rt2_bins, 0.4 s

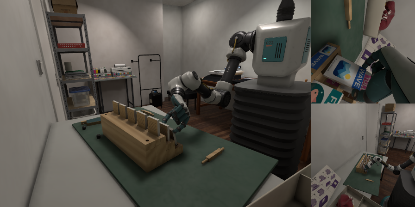R 608 -146 121, 84 0 -54, -5 100 -8, 34, tips 15 13 124, 15 79 125, 6 45 62, -10 43 55, -22 42 51. Base. Camera 999 268 387, -59 -75 -29, -78 63 -4

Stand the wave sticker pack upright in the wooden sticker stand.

0 128 129 125 132 130 126 205 127 128 128 128 128 128 128 128 128 128 128 128 128 128 128 128 128 128
